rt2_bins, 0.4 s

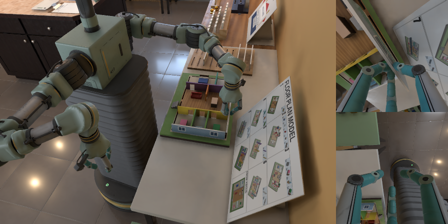R 280 -433 210, 0 0 -100, -91 42 0, 44, tips 0 -30 147, 26 15 147, -26 15 147. L 623 38 124, 2 -1 -100, 99 12 2, 1, tips 0 11 145, 5 -5 143, -5 -5 143. Base. Camera 726 -774 928, -32 64 -70, 92 38 -8

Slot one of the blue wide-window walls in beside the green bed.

0 128 128 128 128 128 128 177 128 128 128 128 128 128 128 128 128 127 129 104 127 128 128 219 128 128 128 128 128 128 128 128 128 128 128 128
